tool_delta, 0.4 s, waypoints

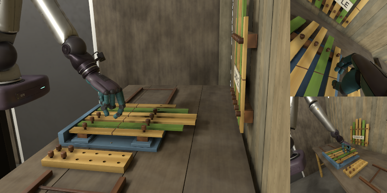R -121 266 812, -1 100 0, 90 1 -45, 23, tips 15 28 124, 24 66 125, 6 66 125, -10 40 66, -22 39 60. Base. Camera 362, -1 26 97, 100 5 0

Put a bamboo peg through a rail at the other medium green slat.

R371448511500501530499t500500500i500500500m500500500r500500500l501500500
